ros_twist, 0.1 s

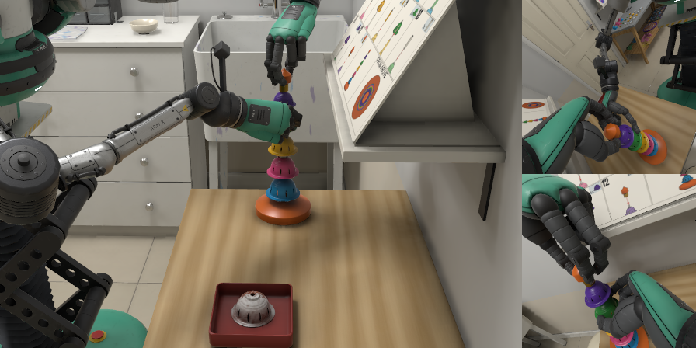R 587 2 212, 22 81 -55, 96 -26 1, 23, tips 16 20 124, 15 71 125, 7 45 62, -10 43 56, -22 42 51. L 588 8 306, 1 0 -100, 47 88 1, 28, tips 17 -25 125, 24 -67 126, 6 -68 125, -11 -43 56, -22 -41 51. Base. Camera 590 -1102 653, -4 89 -45, 100 4 -1

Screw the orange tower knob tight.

right_twist: {linear: {x: 0.000, y: 0.000, z: 0.000}, angular: {x: 0.00, y: 0.00, z: 0.00}}
right_gripper: {position: 0.008}
right_thumb: {thumb_x: 0.000, thumb_y: 0.000, thumb_z: 0.000}
right_index: {index_x: 0.000, index_y: 0.000, index_z: 0.000}
right_middle: {middle_x: 0.000, middle_y: 0.000, middle_z: 0.000}
right_ring: {ring_x: 0.000, ring_y: 0.000, ring_z: 0.000}
right_little: {little_x: 0.000, little_y: 0.000, little_z: 0.000}
left_twist: {linear: {x: 0.000, y: 0.000, z: 0.000}, angular: {x: 0.00, y: 0.00, z: 0.00}}
left_gripper: {position: 0.038}
left_thumb: {thumb_x: -0.002, thumb_y: 0.011, thumb_z: 0.000}
left_index: {index_x: 0.001, index_y: -0.021, index_z: -0.005}
left_middle: {middle_x: 0.000, middle_y: -0.013, middle_z: 0.001}
left_ring: {ring_x: -0.002, ring_y: 0.010, ring_z: 0.040}
left_little: {little_x: -0.001, little_y: 0.011, little_z: 0.022}
cmd_vel: {linear: {x: 0.000, y: 0.000}, angular: {z: 0.00}}
